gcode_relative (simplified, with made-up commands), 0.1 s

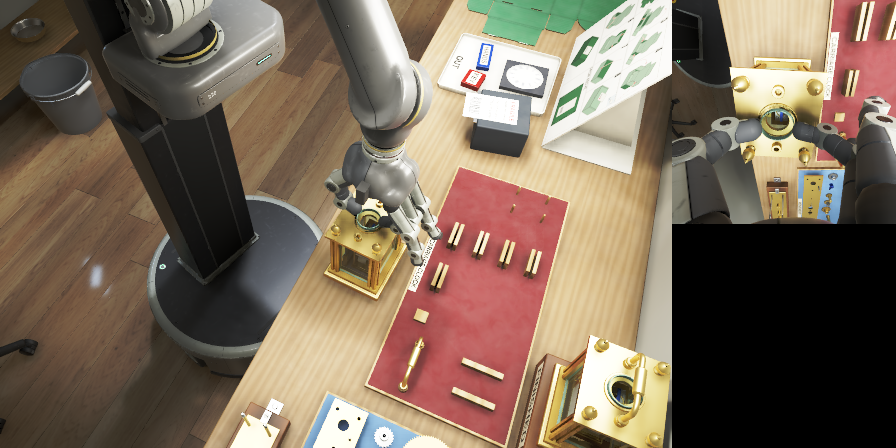R 507 4 155, -2 -1 -100, 98 21 -2, 33, tips 0 -37 159, 30 101 174, 0 20 160, -30 96 175. Base. Camera 799 -410 885, -38 41 -83, 75 66 -1

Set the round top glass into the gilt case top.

G91 G1 X0.1 Y0.1 Z-1.4 A0.0 B0.0 C0.0 S18.1
